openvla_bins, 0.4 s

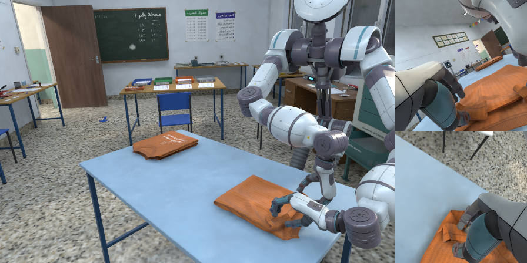R 415 247 1037, -44 52 73, 43 84 -33, 33, tips 21 31 153, 30 85 155, 6 85 154. L 297 295 926, -40 58 71, 63 74 -24, 31, tips 21 -32 153, 30 -84 154, 6 -84 154. Base. Camera 666, -4 -94 -34

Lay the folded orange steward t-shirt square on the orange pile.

121 128 129 105 137 106 141 128 117 128 128 139 128 128 139 128 129 125 134 105 135 111 138 128 139 128 128 117 128 128 117 128 128 128 128
